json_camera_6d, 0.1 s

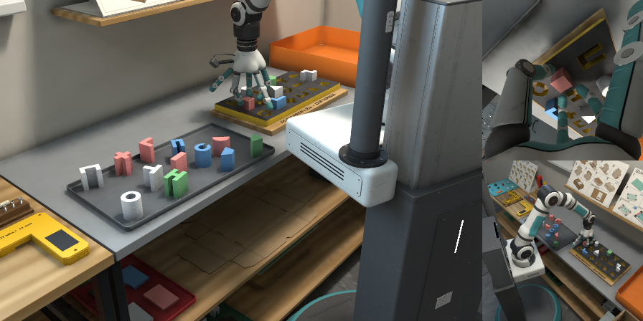R 22 -189 1502, 3 87 49, 65 -39 66, 51, tips 0 -34 147, 112 -36 130, 20 27 147, -20 27 147, -109 -35 133. Base. Camera 1410, -2 -88 -48
{"arm": {"position": [0.022, -0.189, 1.502], "rotation": [-0.762, -0.297, 0.576, 0.647, -0.389, 0.656], "gripper": 0.051, "thumb": [0.000, -0.034, 0.147], "index": [0.112, -0.036, 0.130], "middle": [0.020, 0.027, 0.147], "ring": [-0.020, 0.027, 0.147], "little": [-0.109, -0.035, 0.133]}, "base": [0.000, 0.000, 0.000]}

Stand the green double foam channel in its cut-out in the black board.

{"arm": {"position": [0.018, -0.206, 1.485], "rotation": [-0.767, -0.293, 0.570, 0.640, -0.392, 0.661], "gripper": 0.051, "thumb": [0.000, -0.033, 0.147], "index": [0.112, -0.036, 0.129], "middle": [0.020, 0.027, 0.147], "ring": [-0.020, 0.028, 0.147], "little": [-0.112, -0.036, 0.130]}, "base": [0.000, 0.000, 0.000]}
